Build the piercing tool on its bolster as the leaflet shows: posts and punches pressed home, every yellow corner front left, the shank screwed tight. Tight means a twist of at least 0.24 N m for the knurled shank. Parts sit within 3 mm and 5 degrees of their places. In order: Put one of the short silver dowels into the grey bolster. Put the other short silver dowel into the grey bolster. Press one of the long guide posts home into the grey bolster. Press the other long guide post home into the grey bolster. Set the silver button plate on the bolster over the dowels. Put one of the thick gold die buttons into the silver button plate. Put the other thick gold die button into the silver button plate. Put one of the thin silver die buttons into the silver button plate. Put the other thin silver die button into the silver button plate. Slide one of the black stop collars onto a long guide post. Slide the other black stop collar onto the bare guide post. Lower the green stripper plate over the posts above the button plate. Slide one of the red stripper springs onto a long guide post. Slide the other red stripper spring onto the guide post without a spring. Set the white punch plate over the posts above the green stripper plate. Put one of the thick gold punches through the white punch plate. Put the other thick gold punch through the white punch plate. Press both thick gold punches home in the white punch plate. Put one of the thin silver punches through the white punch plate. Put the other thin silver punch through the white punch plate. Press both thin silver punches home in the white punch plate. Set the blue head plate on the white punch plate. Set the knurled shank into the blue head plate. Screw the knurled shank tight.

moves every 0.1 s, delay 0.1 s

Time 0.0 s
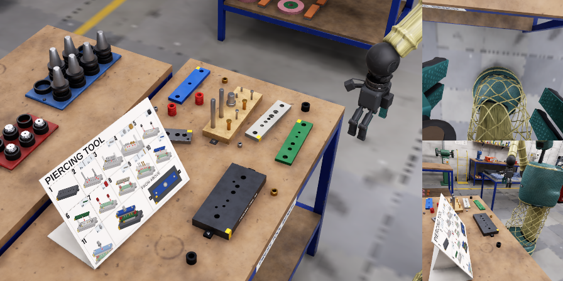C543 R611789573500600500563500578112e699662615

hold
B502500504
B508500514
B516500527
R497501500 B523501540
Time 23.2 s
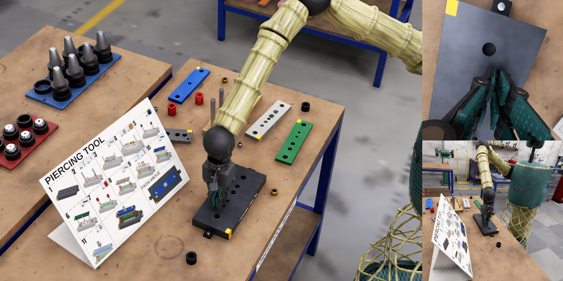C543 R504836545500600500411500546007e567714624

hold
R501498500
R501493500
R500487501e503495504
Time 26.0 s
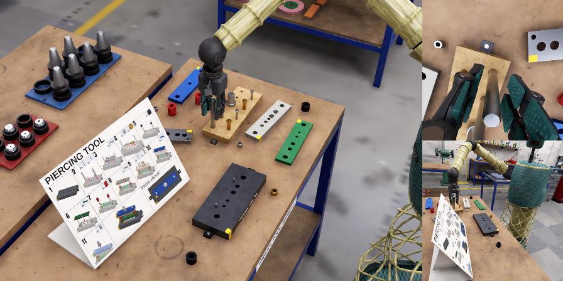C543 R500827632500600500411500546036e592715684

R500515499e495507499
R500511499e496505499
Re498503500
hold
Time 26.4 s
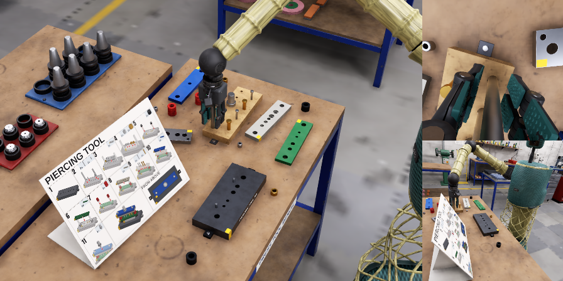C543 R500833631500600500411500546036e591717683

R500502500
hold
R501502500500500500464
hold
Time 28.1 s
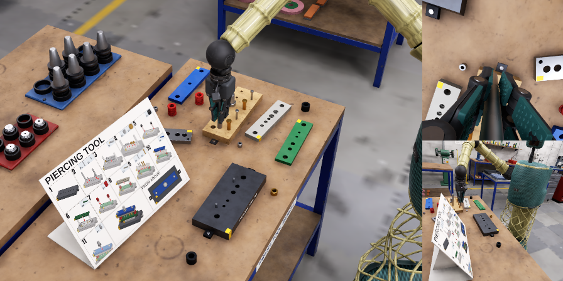C543 R508814611499600500411499546012e594703675

R522499444e490488472
R522502445e489489470
R520506449e488492470
R519508452e488495471
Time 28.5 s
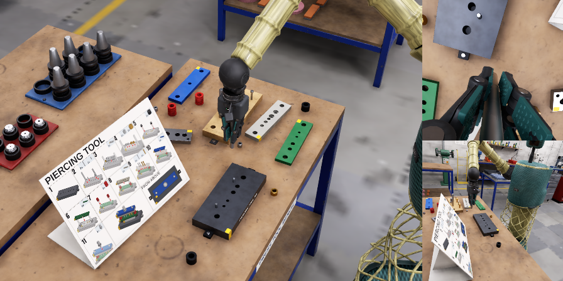C543 R517816588500600500411500546012e589698662

R516511459e488498474
R513513468e489500477
R508515478e490503483
R505516488e491506489
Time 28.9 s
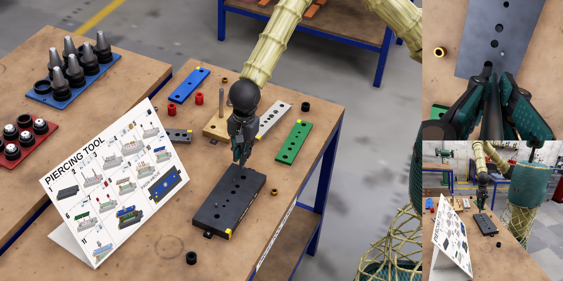C543 R523821573500600500411500546012e585698652

R503513495e494506495
R501508499
hold
hold
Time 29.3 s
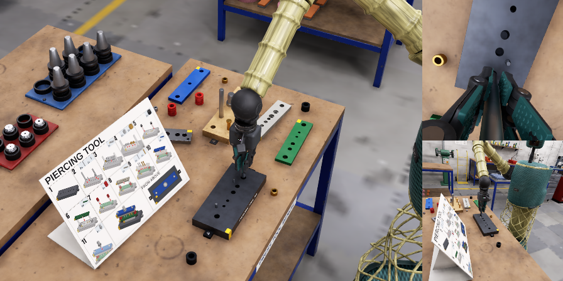C543 R524826572500600500411500546012e583699651

hold
R500500500
R500501499
R500501499
R501502499
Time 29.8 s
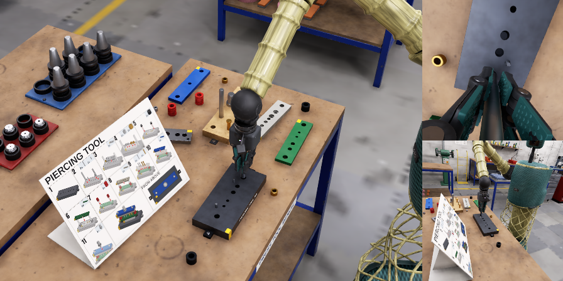C543 R523826572500600500411500546012e583700650

R501503500
R500504500
R500505500
R500506499
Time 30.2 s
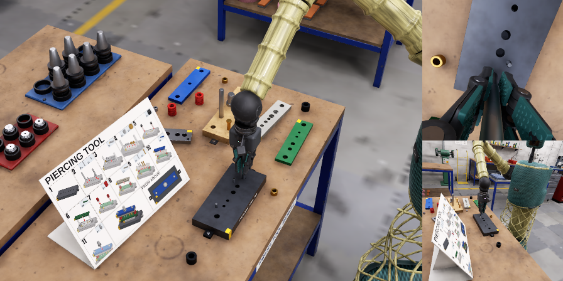C543 R524827572500600500411500546012e582700650

R500505499
R500504500
R500505500
R500505500
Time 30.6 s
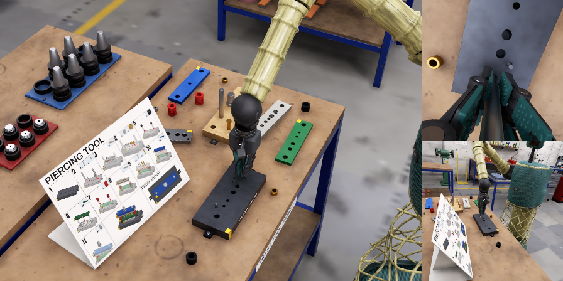C543 R524830572500600500411500546012e581701649

R500505499
R500504499
R500505500
R500505500
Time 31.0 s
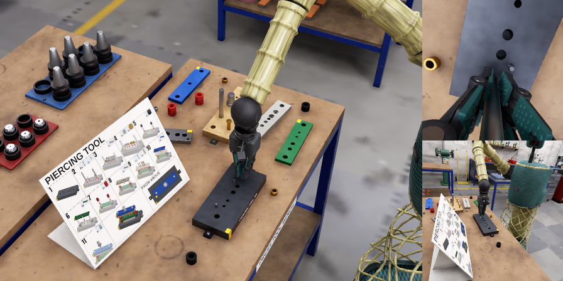C543 R524832572500600500411500546012e580702648

R500508500
R500510500
R500512500e495508500
R500513500
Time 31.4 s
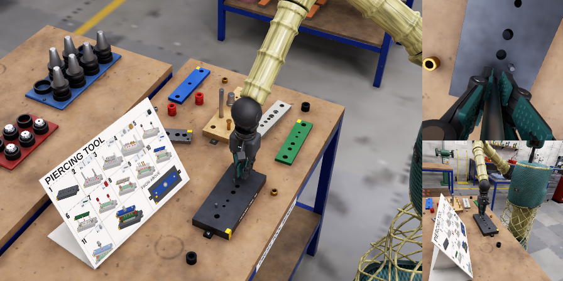C543 R524833572500600500411500546012e580702648

R499500500 B500500500
hold
hold
hold
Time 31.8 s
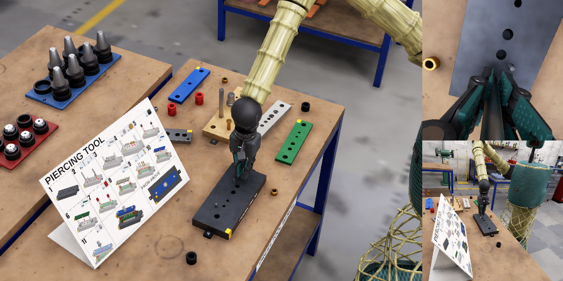C543 R524833572500600500411500546012e580702649

hold
hold
R500499500
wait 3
R500500500500500500524
hold
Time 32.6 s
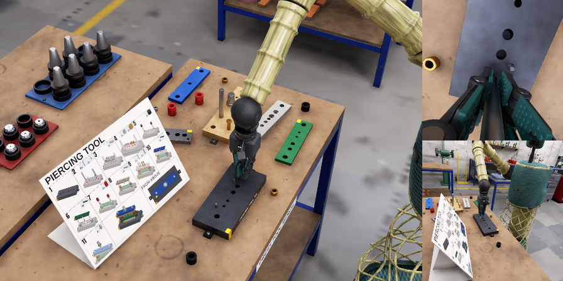C543 R524833572500600500411500546012e580702649

hold
hold
R500499500
R500493499
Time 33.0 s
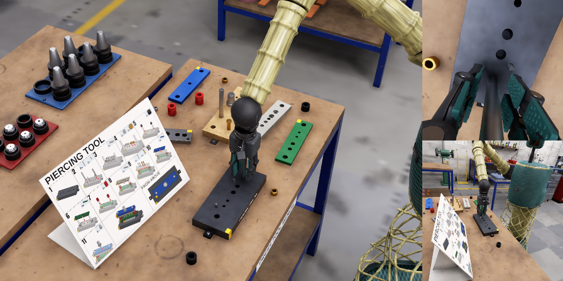C543 R524833572500600500411500546036e580702649

R500484499
R500471500
R500460500e515485509
R500451499e518483510
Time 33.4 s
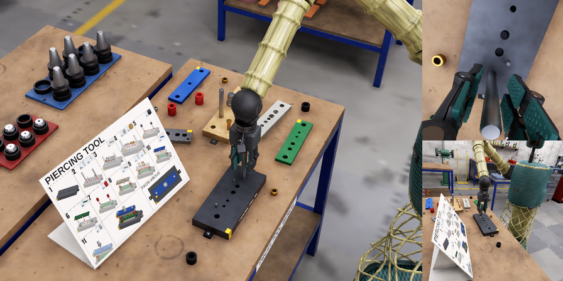C543 R523821572499600500411500546036e585697651

R500449501e519482510
R498452507e519484512
R496458516e519489516
R492465533e520494525
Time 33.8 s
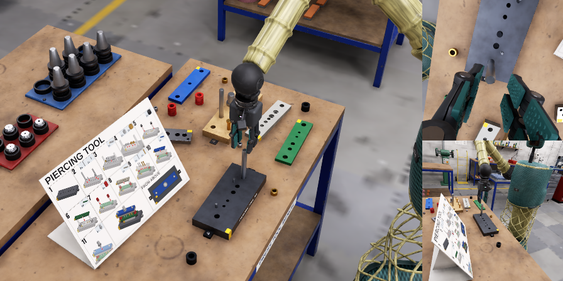C543 R523802574499600500411500546036e591691655

R489470548e521499533
R488479558e520504537
R486486562e518508537
R485493563e516511535
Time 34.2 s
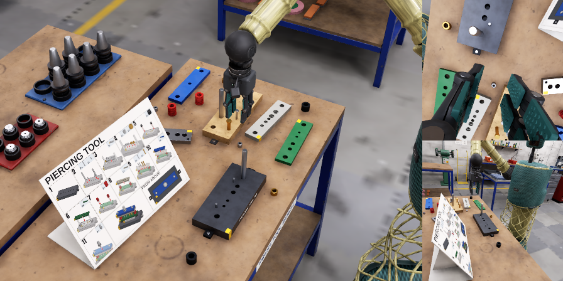C543 R518791595499600499411500546036e601690668

R486499563e514513532
R486504563e512515530
R486510563e510517528
R487517559e507519524
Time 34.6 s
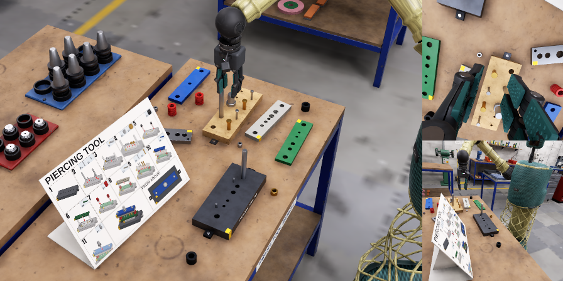C543 R511791626500600499411500546036e608698687

R489524552e503520520
R491531538501501500500e498519515
R494538524e493518509
R497545510e489517504
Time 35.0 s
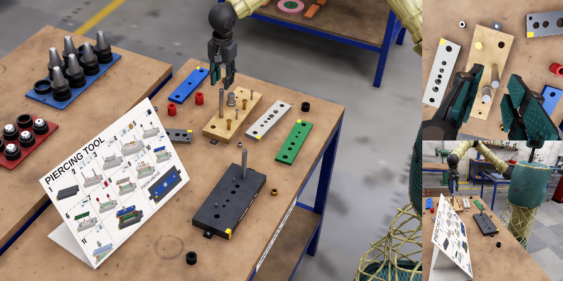C543 R507804644500600499412501547036e608707694

R500550502e486518501
R501548499e486517500
R501543499e487516499
R500534499e489513499
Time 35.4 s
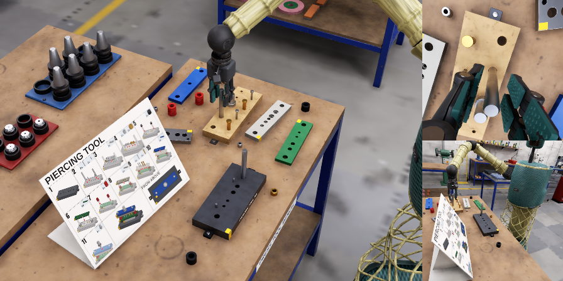C543 R507825645500600500412500547036e602714694

R501526500e491511499
R500517500e495507500
R501511499
R500505499
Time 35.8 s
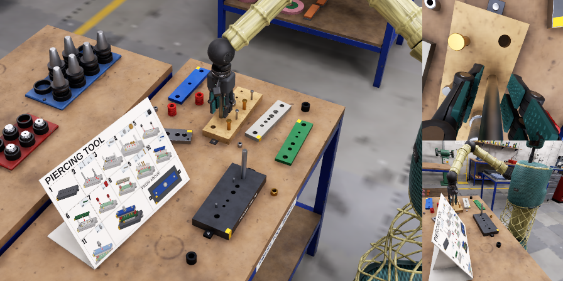C543 R507833645500600500412500547036e600717694

hold
hold
R501503500500500500464
hold
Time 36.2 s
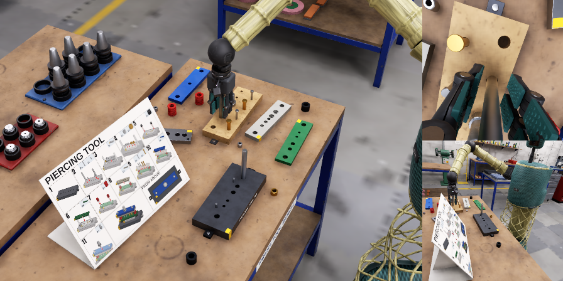C543 R507833645500600500412500547036e600717694

hold
hold
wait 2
R500502500
R500497500
